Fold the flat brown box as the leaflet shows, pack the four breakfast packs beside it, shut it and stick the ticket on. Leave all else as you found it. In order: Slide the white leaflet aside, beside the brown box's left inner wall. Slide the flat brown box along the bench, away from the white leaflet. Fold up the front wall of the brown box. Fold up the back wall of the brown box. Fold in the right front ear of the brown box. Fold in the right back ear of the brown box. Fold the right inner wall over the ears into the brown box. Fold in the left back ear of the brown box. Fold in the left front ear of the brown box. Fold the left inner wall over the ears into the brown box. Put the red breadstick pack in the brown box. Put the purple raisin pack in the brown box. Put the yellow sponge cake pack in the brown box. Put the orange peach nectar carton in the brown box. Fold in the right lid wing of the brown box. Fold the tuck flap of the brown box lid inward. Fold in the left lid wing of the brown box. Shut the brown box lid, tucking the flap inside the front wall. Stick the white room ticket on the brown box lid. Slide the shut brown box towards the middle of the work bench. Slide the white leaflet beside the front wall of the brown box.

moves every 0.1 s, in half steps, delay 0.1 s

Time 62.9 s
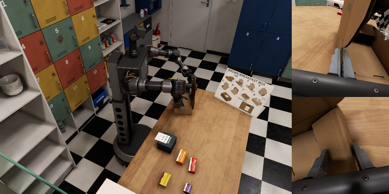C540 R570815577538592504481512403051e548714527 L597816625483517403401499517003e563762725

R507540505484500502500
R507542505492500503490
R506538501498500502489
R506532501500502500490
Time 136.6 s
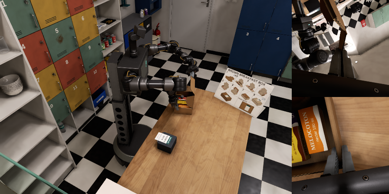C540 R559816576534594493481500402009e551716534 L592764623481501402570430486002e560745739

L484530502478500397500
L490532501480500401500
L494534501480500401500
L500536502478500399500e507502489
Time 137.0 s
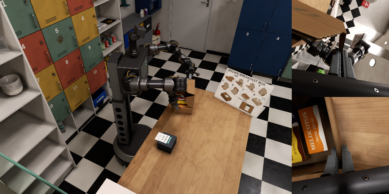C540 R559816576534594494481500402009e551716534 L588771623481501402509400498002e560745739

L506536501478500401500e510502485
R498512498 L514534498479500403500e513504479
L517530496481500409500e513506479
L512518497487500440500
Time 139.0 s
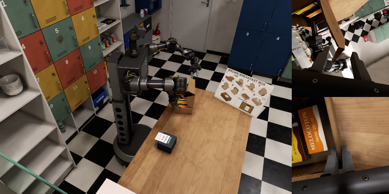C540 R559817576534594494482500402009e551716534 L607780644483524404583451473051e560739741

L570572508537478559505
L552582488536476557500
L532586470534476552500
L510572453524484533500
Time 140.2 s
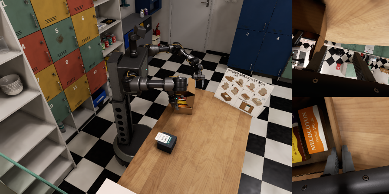C540 R559817576534594494482500402009e551716534 L615802635490543410599500489056e567745728

L461502522500464500500
L449498520500466500500
L449496502
L454498478500510500500
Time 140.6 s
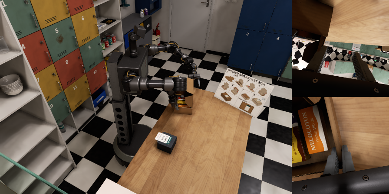C540 R559817577534594493482499402009e551716534 L608802638508543410600500509056e559747740

L459500459498528502500
L462500445498536502500
L465500441500536500500
L475500441500528500500
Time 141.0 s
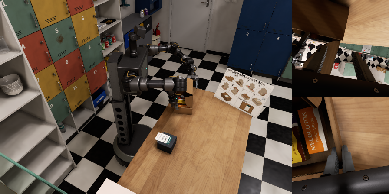C540 R559817576534594494482500402009e551716533 L599802629489543410599500488056e563747735

L487500444500516500482
L498500449e523498458
L503500456500502500464
L506500466
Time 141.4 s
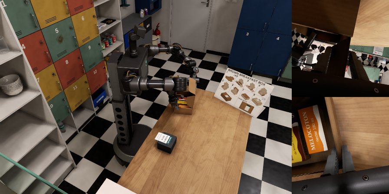C540 R559817576534594493481500402009e551716534 L597802620483543411598500481032e567747728

L505502476500500500482
hold
hold
L499502494
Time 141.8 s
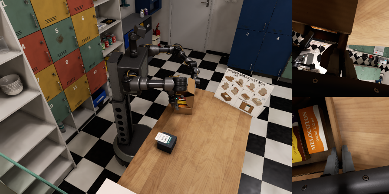C540 R559817576534594493481499402009e551716534 L598802617482543411598500481008e569747724

L499502494500498502540
L499502494500498502540
L500502496500498500537
hold
L502502500500500500500
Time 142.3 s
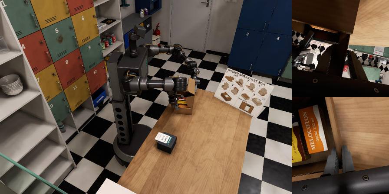C540 R559817576534594493481500402009e551716534 L598802617483543411598500481048e569748724

hold
L502502502500500500506
L501500524
R498512498500498502515 L500500552
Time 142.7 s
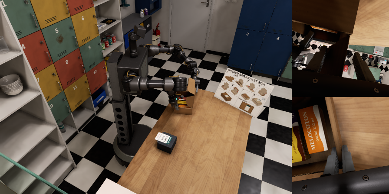C540 R559817576534594493481500402009e551716534 L598802617482542411598500481057e568747725

R498510498 L506500585
R498504498502500502521 L520500599502500500508
R496474500 L554500573510500499500
R494444501500500500504 L583498532521500496508
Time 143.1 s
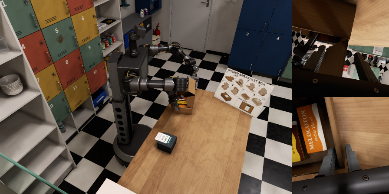C540 R559818576534594493481500402029e551717534 L599802632483543411598500481065e564745733

R494446499 L592502487525500495500
R499460494502502500504 L586508456527500493509
R514454469510518501500 L555518426527500493500
R529438445520534502503 L523524408527500493508e539474396
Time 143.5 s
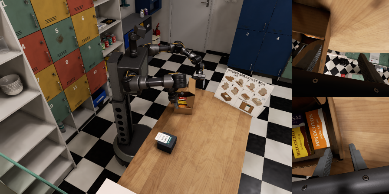C540 R558808576534594493481500402037e549708533 L616803633484556419598501481082e572739720

R533426429526544503500 L498530397529500493500
R528420431526546503504e428450393 L488528396529500493508
R523410446526550505500 L484530399527500493500
R520402468525552507504 L483536407525500495508
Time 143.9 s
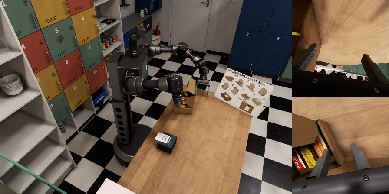C540 R564791562530595500451516414044e534696508 L618809611486573433598501481098e579734693

R529400491525552507500 L480546413525500495500
R544402505523550507503 L477552419525500493505
R555406515523550509500e484456512 L473548436521500494500
R560414523521548509504e497460528 L474534461517498496500
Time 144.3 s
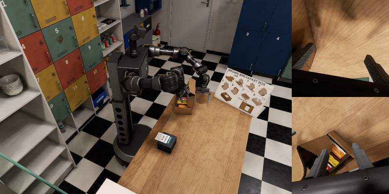C540 R570773560527596506426525438051e527689503 L615817595489583445598500480110e579735676

R564424542521548509500 L482518484
R565436564521548511503
R561458582521550511500
R555478595521550513504
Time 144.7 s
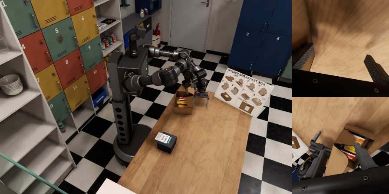C540 R582757568523597512408526471058e529682511 L611821590491587451598500481110e578736668

R546498600521548513500
R541506599519546512500
R532508584515538510500
R523506563511530507500e522510553 L500500500
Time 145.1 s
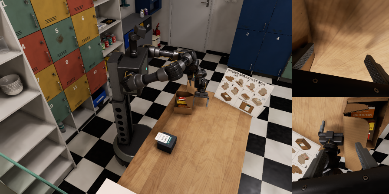C540 R593755590519596519402517511062e541686532 L611822590490587451598500481110e578736669

R512502534508516503500
hold
hold
R498500498500500500500
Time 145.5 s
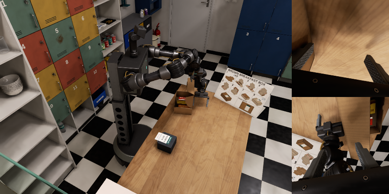C540 R595756597518596521403514522062e542686535 L611822590491587451598500481110e578736669

hold
hold
hold
L498500502
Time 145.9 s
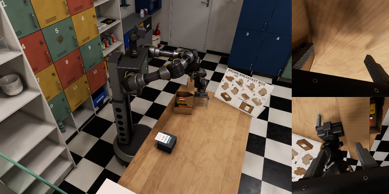C540 R595756597518596521403513522062e542686535 L611822590490587451598500481110e578736669

hold
hold
L500500502
hold
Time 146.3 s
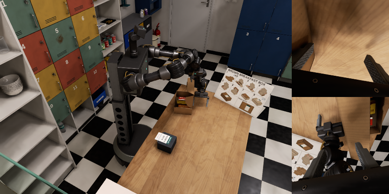C540 R595756596518596521403513522062e542686535 L611822590490587451598500481110e578736669

hold
R496528502500500500495
R490558503500500500490
R475570505
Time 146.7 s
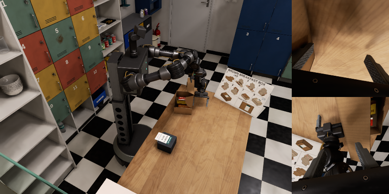C540 R594761597518596521403513522060e543690534 L611822591491587451598500481110e578736669

R465558508
R450548510
R440542511
R440540511498500498500
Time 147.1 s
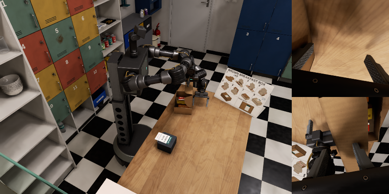C540 R585772599518596521403514522052e545696530 L611822590490587451598500481110e578736669

R444540511498500496500e503512492
R446542510497502490500
R450542510496504483500
R459546509496504481500
